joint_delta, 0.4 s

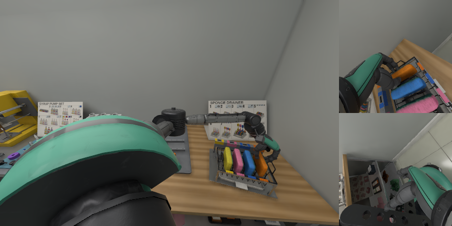R joints -50 -10 30 82 112 -61 -14, 74 -222 701, 55 83 -9, 57 -45 -69, 96, tips 15 -12 123, 21 106 124, 4 106 125, -13 107 122, -28 104 102. L joints 69 45 -70 72 89 -54 -27, 603 214 954, -1 1 -100, -69 72 2, 19, tips 14 -29 124, 23 -63 125, 6 -63 125, -10 -41 59, -22 -41 54. Torso joints 335. Base. Head 63 28. Camera 61 81 1419, 38 79 -49, 89 -45 -4

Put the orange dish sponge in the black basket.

R503501500495500500498500t500500500i500500500m500500500r500500500l500500500 L488492484482507526484485t501495499i500502499m500503499r500501501l500500500 T502 B500500500 E499500
